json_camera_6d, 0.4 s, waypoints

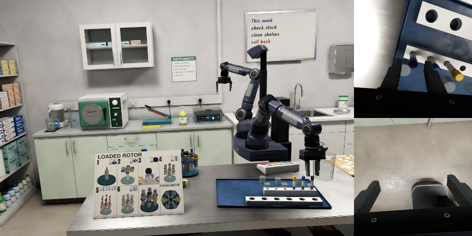R 423 -253 2612, 3 89 45, 100 -6 6, 110. L 673 275 1428, 6 99 9, -99 7 -8, 36. Base. Camera 690, -4 -98 -19
{"right": {"position": [0.423, -0.253, 2.612], "rotation": [-0.077, -0.451, 0.889, 0.997, -0.059, 0.057], "gripper": 0.110}, "left": {"position": [0.673, 0.275, 1.428], "rotation": [0.089, 0.082, -0.993, -0.994, 0.065, -0.084], "gripper": 0.036}, "base": [0.000, 0.000, 0.000]}

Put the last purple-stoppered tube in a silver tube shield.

{"right": {"position": [0.423, -0.253, 2.612], "rotation": [-0.077, -0.451, 0.889, 0.997, -0.059, 0.057], "gripper": 0.110}, "left": {"position": [0.673, 0.292, 1.431], "rotation": [0.088, 0.082, -0.993, -0.994, 0.065, -0.083], "gripper": 0.036}, "base": [0.000, 0.000, 0.000]}
